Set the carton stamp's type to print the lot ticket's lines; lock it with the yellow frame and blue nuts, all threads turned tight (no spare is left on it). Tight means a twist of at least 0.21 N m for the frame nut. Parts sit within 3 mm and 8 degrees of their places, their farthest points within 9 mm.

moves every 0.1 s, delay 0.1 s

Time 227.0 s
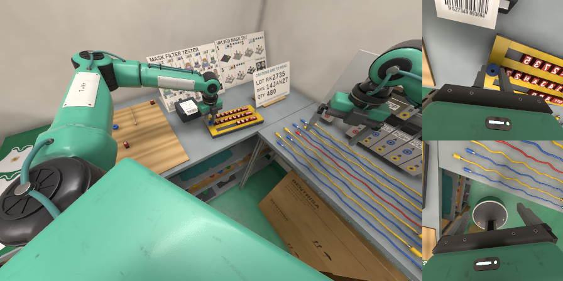C551 R593586324500600500588500452110e646545248 L500629385500600500587500548029e413551359 E529551

L501499498500544499500
L501500498500555499500
L501500498500560499500e503500501
L501500498500561499500
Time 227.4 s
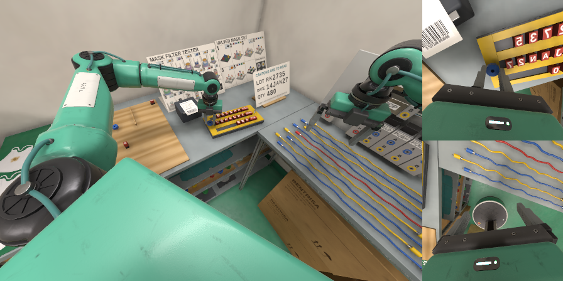C551 R593586324500600500588500452110e646545248 L500629385500600500598500482029e413552359 E529551

L501500498500561499500
L501500498499561499500e502503501
L501500498499561499500
L501500498499561498500e500500500
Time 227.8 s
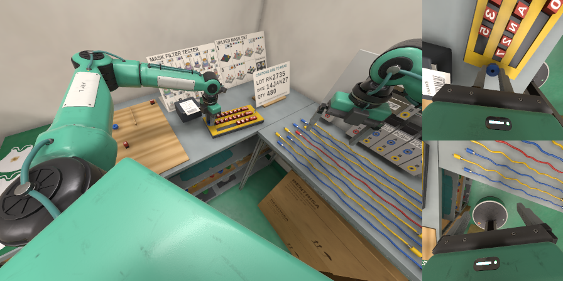C551 R593586324500600500588500452110e646545248 L499629385499600501548501412029e413551359 E529551

L501500498499561498500
L501500498499561499500
L501500498499561500500e502501501
L501500498499561499500
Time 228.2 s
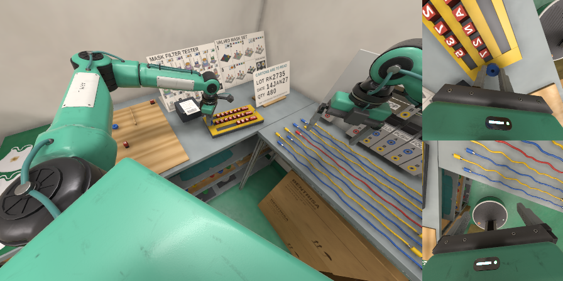C551 R593586324500600500588500452110e646545248 L499628385500600501451501413029e412551359 E529551

L501500497499561500500e502501501
L501500497499561500500
L501500497499561500500e503499501
L500500497499561500500
